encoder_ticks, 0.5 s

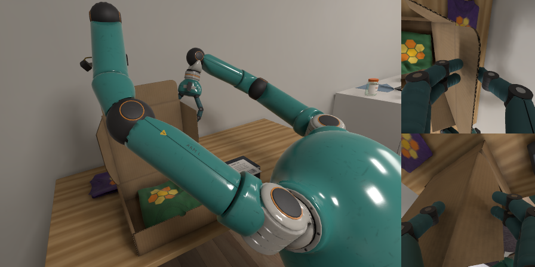R joints 133 54 -57 75 116 -98 -154, 549 -43 1078, -1 44 -90, -82 -51 -24, 65, tips 0 -41 146, 12 41 147, -12 40 147. L joints 152 53 -65 50 -86 105 10, 636 161 1215, 43 -19 -88, 80 -37 47, 17, tips 0 17 145, 12 -15 147, -12 -18 146. Torso joints 323. Base. Camera -27 561 1362, 59 -71 -39, -79 -61 -9
3561,2665,1400,2898,3364,932,300,65,0,-41,146,12,41,147,-12,40,147,3778,2655,1309,2619,1065,3240,2165,17,0,17,145,12,-15,147,-12,-18,146,323,0,0,2048

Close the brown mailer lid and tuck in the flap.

3561,2664,1400,2898,3364,932,300,65,0,-42,146,12,40,146,-12,41,147,3778,2654,1309,2618,1065,3240,2165,0,0,8,145,12,-4,146,-12,-11,146,323,0,0,2048
